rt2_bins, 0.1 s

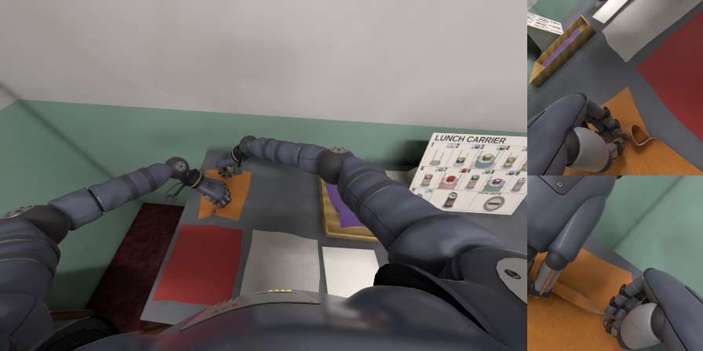R 599 80 15, 1 3 -100, 33 94 3, 0, tips 17 41 123, 21 55 125, 5 56 125, -12 51 122, -28 53 109. L 462 116 14, -1 -3 -100, 33 94 -3, 0, tips 16 -46 121, 21 -58 125, 4 -59 124, -12 -56 122, -28 -59 109. Base. Head -9 54. Camera 122 -11 656, 58 -9 -81, -15 -99 0

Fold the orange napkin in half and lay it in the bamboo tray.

0 128 128 129 128 128 128 255 128 128 128 128 128 128 128 128 128 128 128 128 128 128 128 128 128 129 128 128 128 255 128 128 128 128 128 128 128 128 128 128 128 128 128 128 128 128 128 128 128 128
